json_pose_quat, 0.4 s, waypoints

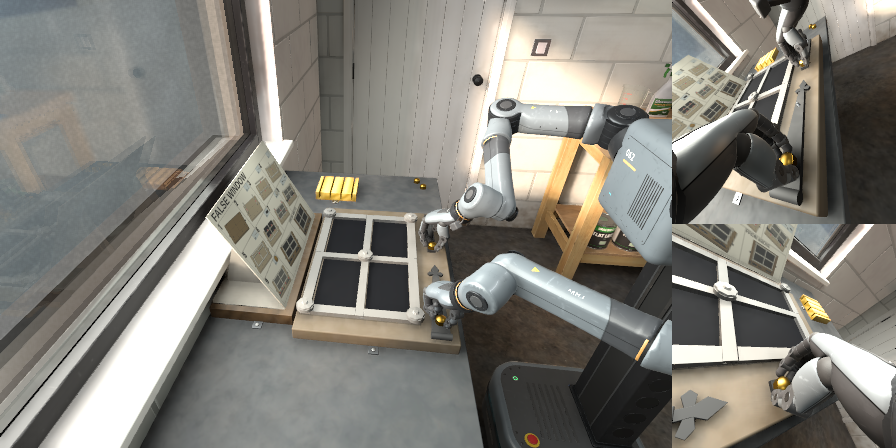R 553 -60 25, 1 -1 -100, 74 -67 1, 19, tips 17 29 123, 25 64 124, 6 66 125, -14 43 56. L 550 221 26, 1 -2 -100, -55 83 -2, 20, tips 19 -28 124, 25 -65 125, 6 -64 124, -14 -43 56. Base. Camera 703 862 718, 12 -81 -57, -99 -13 -1
{"right": {"position": [0.553, -0.060, 0.025], "rotation": [0.005, 0.913, 0.407, 0.003], "gripper": 0.019, "thumb": [0.017, 0.029, 0.123], "index": [0.025, 0.064, 0.124], "middle": [0.006, 0.066, 0.125], "ring": [-0.014, 0.043, 0.056]}, "left": {"position": [0.550, 0.221, 0.026], "rotation": [0.004, -0.288, 0.958, -0.009], "gripper": 0.020, "thumb": [0.019, -0.028, 0.124], "index": [0.025, -0.065, 0.125], "middle": [0.006, -0.064, 0.124], "ring": [-0.014, -0.043, 0.056]}, "base": [0.000, 0.000, 0.000]}

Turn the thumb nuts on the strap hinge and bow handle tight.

{"right": {"position": [0.552, -0.062, 0.025], "rotation": [0.003, 0.769, 0.639, 0.002], "gripper": 0.027, "thumb": [0.017, 0.026, 0.123], "index": [0.025, 0.067, 0.124], "middle": [0.006, 0.069, 0.125], "ring": [-0.013, 0.043, 0.056]}, "left": {"position": [0.549, 0.221, 0.025], "rotation": [0.005, -0.545, 0.838, -0.006], "gripper": 0.028, "thumb": [0.019, -0.024, 0.124], "index": [0.025, -0.069, 0.125], "middle": [0.006, -0.068, 0.124], "ring": [-0.013, -0.043, 0.056]}}
